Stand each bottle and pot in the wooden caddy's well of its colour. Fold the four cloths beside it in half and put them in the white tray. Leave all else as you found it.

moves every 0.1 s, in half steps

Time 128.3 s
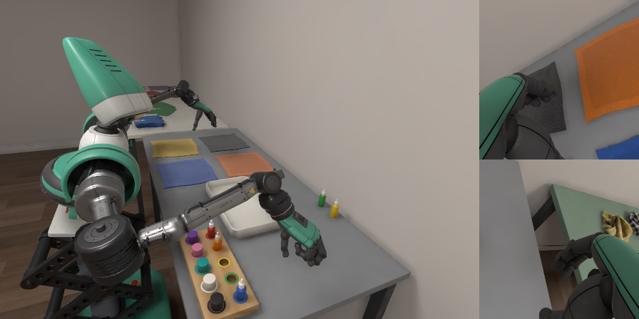C525 R543619374500600500596500471047t515516625i524577625m506578625r490540566l479539560e446588340 L458605571500600500420500441096t515512623i521394624m504394625r487393622l472396602e363591581

R515500495501512499500
R507500498
R503500500499502499500
hold
hold
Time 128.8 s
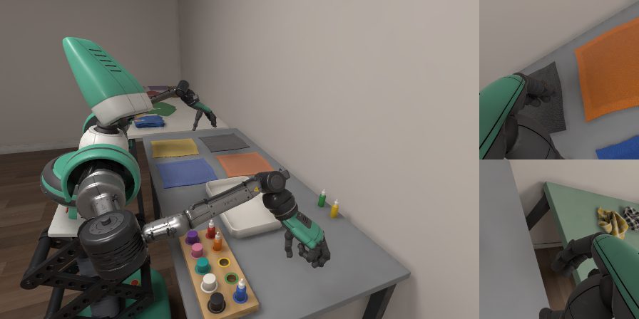C525 R545619374500600500594500467047t515516625i524577625m506578625r490540566l479539560e447585342 L458605571500600500420500441096t515512623i521394624m504394625r487393622l472396602e363591581

hold
R499498499 B500500507
B500500520
R499498501 B500500536
B500500549
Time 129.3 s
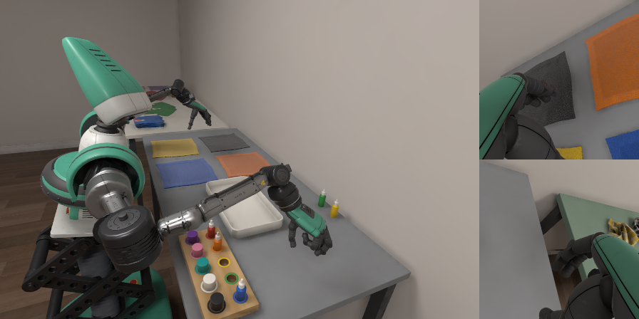C525 R550619387500600500597500474047t515516625i524577625m506578625r490540566l479539560e453586346 L449605577500600500424500435096t515512623i521394624m504394625r487393622l472396602e356591580

B500500560
B500500568
B500500573
B500500574
B500500572
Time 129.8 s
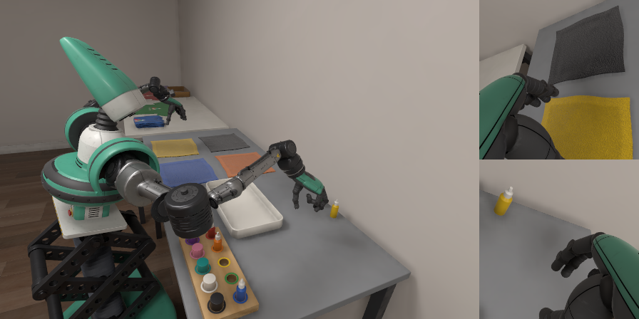C525 R560619434500600500600500500047t515516625i524577625m506578625r490540566l479539560e476586369 L413605593501600500443500418096t515512623i521394624m504394625r487393622l472396602e324591572

B500500566
B500500558
B500500546
B500500533
B500500517
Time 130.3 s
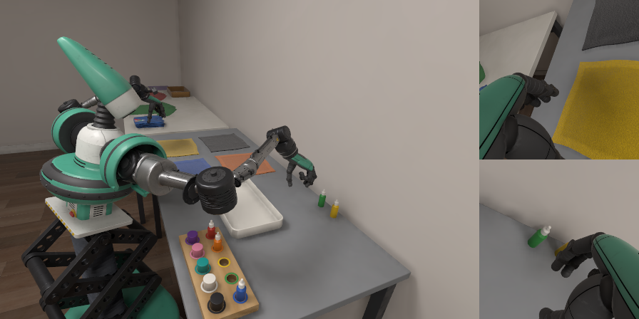C525 R559619467500600500599500517047t515516625i524577625m506578625r490540566l479539560e489585391 L388605598501600500458500409096t515512623i521394624m504394625r487393622l472396602e301591560

hold
hold
R510500498500506500500
R521500495500512500500
R538502491500520500500
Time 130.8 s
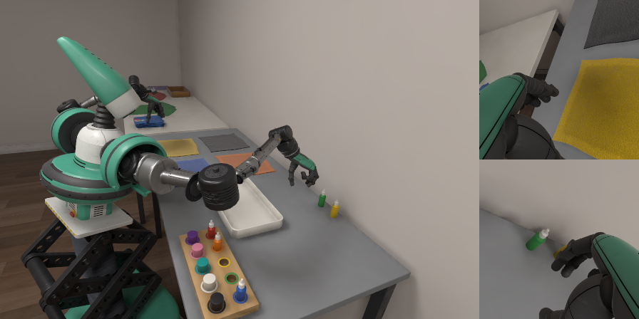C525 R563619467500600500599500511047t515516625i524577625m506578625r490540566l479539560e490584393 L388605598501600500459500409096t515512623i521394624m504394625r487393622l472396602e300591560

R555506487500528500500
R564506485500534500500
R567504485500538497500
R568504483500538497500
R568506483500538497500
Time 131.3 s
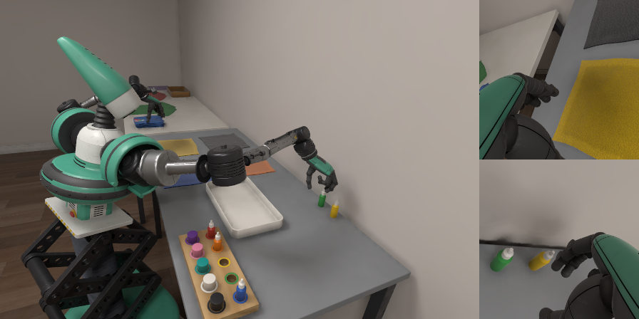C525 R580621463500600500598500479047t515516625i524577625m506578625r490540566l479539560e494575406 L388605598501600500459500409096t515512623i521394624m504394625r487393622l472396602e300591560

R568506483499538499500
R567510485499536499500
R563522492500526497500
R555534498500518497500
R537542501
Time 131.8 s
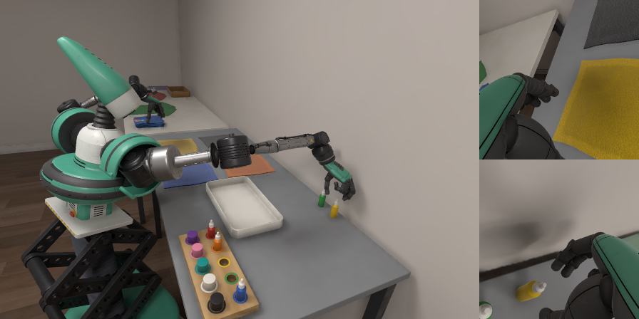C525 R595625461500600500590501457047t515516625i524577625m506578625r490540566l479539560e498576429 L388605598501600500459500409096t515512623i521394624m504394625r487393622l472396602e300591560

R519546503
R507544501
R501540499
R501536499
R500532500t500501500
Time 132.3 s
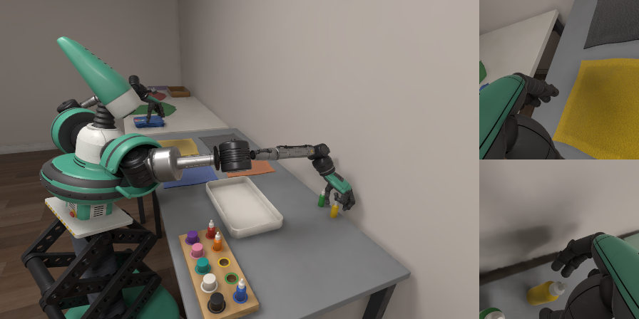C525 R598638462500600500590500456047t515516625i524577625m506578625r490540566l479539560e499581433 L388605598501600500459500409096t515512623i521394624m504394625r487393622l472396602e300591560

R500522500i500499500m500499500
R499514499
hold
hold
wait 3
R500498503
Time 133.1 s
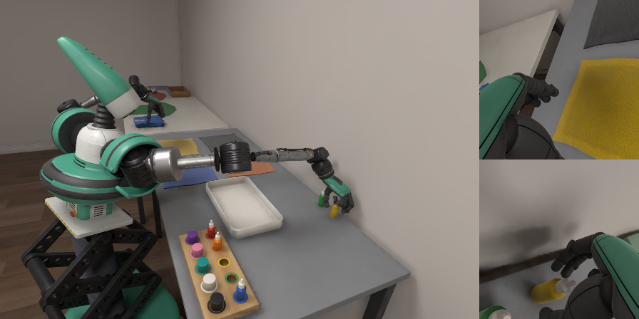C525 R598640462500600500590500456045t515516625i524577625m506577625r490540566l479539560e500582433 L388605598501600500459500409096t515512623i521394624m504394625r487393622l472396602e300591560

hold
hold
hold
Rt500505500i500495500m500495500
hold
Rt500505500i500495500m500495500
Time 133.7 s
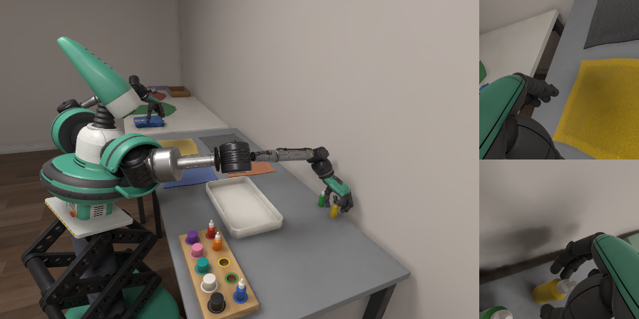C525 R598640462500600500590500456037t515521625i524572625m506572625r490540566l479539560e500583433 L388605598501600500459500409096t515512623i521394624m504394625r487393622l472396602e300591560

Rt500505500i500496500m500495500
Rt500505500i500496500m500495500
Rt500505500i500496500m500495500
Rt500505500i500496500m500495500
Rt500505500i500496500m500495500
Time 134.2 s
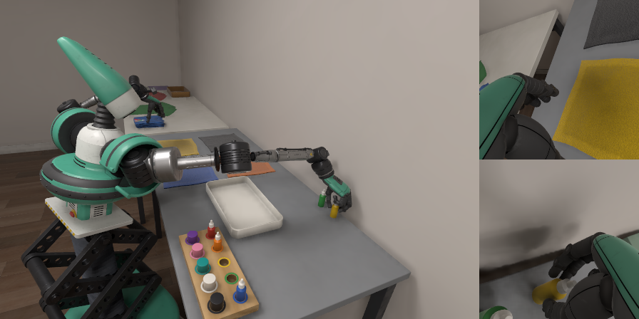C525 R598640462500600500590500456023t515528625i524566625m506565625r490540566l479539560e500583433 L388605598501600500459500409096t515512623i521394624m504394625r487393622l472396602e300591560

Rt500505500i500495500m500495500
Rt500500499i500495500m500499500
Rt500500499i500495500
Rt500505499i500499500m500497499
R500500500t501512498i499498499m500495498r500500499l500500498
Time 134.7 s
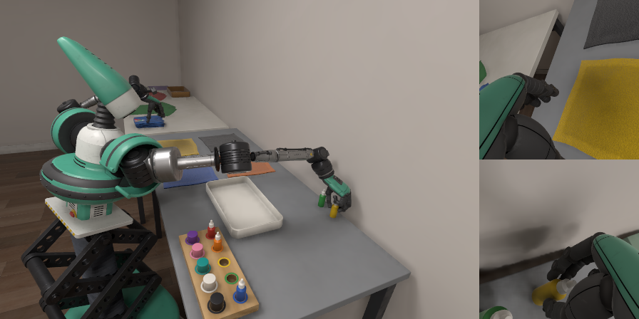C525 R598640462500600500590500456019t515528625i524562626m506563626r490540566l479539560e500583433 L388605598501600500459500409096t515512623i521394624m504394625r487393622l472396602e300591560

Rt501515497i499497499m500494498r500500497l501500497
Rt501513497
Ri499495498r500500497l501501497
Rm500493497r500500497
Rl500500498
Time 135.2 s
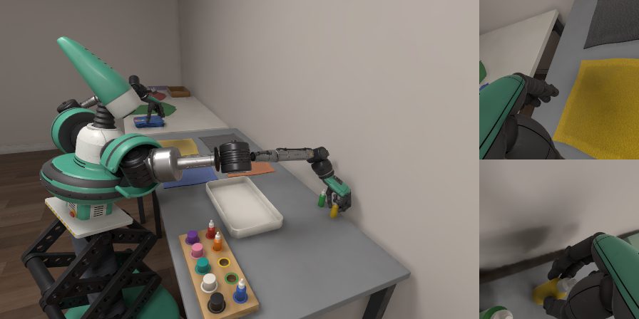C525 R598640462500600500590500456018t515530625i524562625m507563626r490540561l479540555e500583433 L388605598501600500459500409096t515512623i521394624m504394625r487393622l472396602e300591560

Rr500500497l500500498
R499496499t501513496l500500498
R499488499r500501497l500501498
R497476497m499493497l500501498
R494462497i499494498m499492497
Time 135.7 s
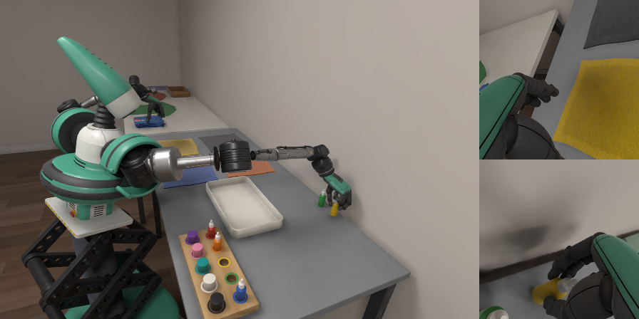C525 R597637462500600500590500456018t515530624i524562625m506563625r490541557l478540552e499581432 L388605598500600500459500409096t515512623i521394624m504394625r487393622l472396602e300591560

R489456498500498500500t501513496r500501499l500501499
R483454498500492500500t501514496l500501499
R474460496501484501500
R464466495501474501500r499501499
R457470494500468503500t501515496
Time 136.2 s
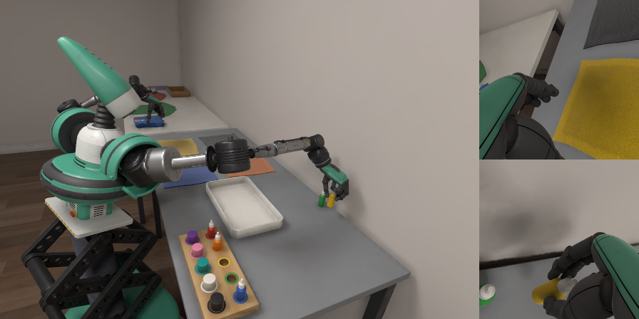C525 R591626461500600500595500469017t515530624i524562625m506563625r490542556l478542551e498575420 L388605598501600500459500409096t515512623i521394624m504394625r487393622l472396602e300591560

R454472494499464501500i499494498m500492497r500501499
R453476498500464500500
R452480503501466501500
R452486508501466501500
R454492513500464503500
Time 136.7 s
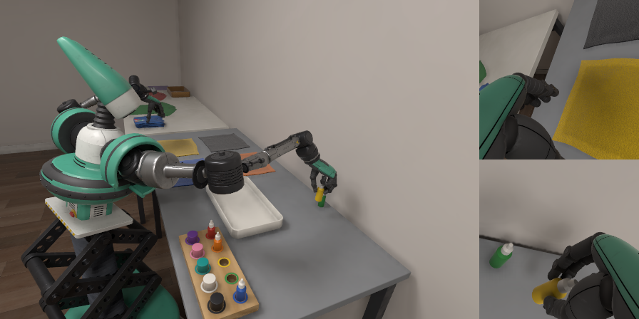C525 R578621461501600500600499501017t515530624i524562625m506563625r490543556l478542551e493578401 L388605598501600500459500409096t515512623i521394624m504394625r487393622l472396602e300591560

R454494515500464503500
R453496517501464501500
R453498517501466501500
R454498515500466503500
R456496517500464503500
